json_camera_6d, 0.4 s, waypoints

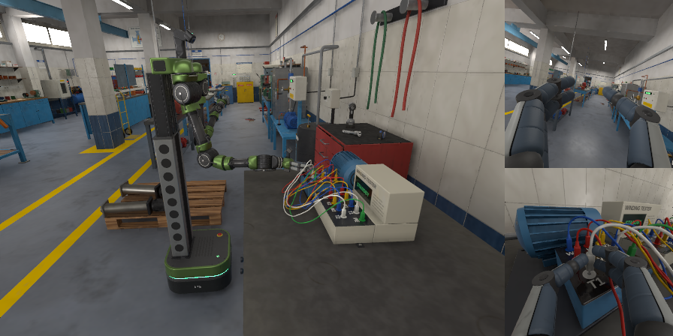R 293 -4 1361, 88 18 -44, -47 19 -86, 5, tips 0 -9 144, 12 13 146, -12 13 146. L -287 -644 2321, -25 -69 68, 97 -20 15, 40, tips 0 29 146, 12 -28 147, -12 -28 146. Base. Camera 1531, -3 -94 -35
{"right": {"position": [0.293, -0.004, 1.361], "rotation": [0.074, -0.963, -0.257, -0.471, 0.194, -0.861], "gripper": 0.005, "thumb": [0.000, -0.009, 0.144], "index": [0.012, 0.013, 0.146], "middle": [-0.012, 0.013, 0.146]}, "left": {"position": [-0.287, -0.644, 2.321], "rotation": [-0.033, -0.693, -0.720, 0.967, -0.204, 0.153], "gripper": 0.040, "thumb": [0.000, 0.029, 0.146], "index": [0.012, -0.028, 0.147], "middle": [-0.012, -0.028, 0.146]}, "base": [0.000, 0.000, 0.000]}

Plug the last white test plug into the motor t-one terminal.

{"right": {"position": [0.295, 0.010, 1.365], "rotation": [0.094, -0.961, -0.260, -0.468, 0.187, -0.863], "gripper": 0.000, "thumb": [0.000, 0.016, 0.129], "index": [0.012, -0.009, 0.135], "middle": [-0.012, -0.007, 0.136]}, "left": {"position": [-0.287, -0.644, 2.321], "rotation": [-0.032, -0.692, -0.721, 0.967, -0.204, 0.153], "gripper": 0.040, "thumb": [0.000, 0.029, 0.145], "index": [0.012, -0.028, 0.147], "middle": [-0.012, -0.029, 0.146]}, "base": [0.000, 0.000, 0.000]}
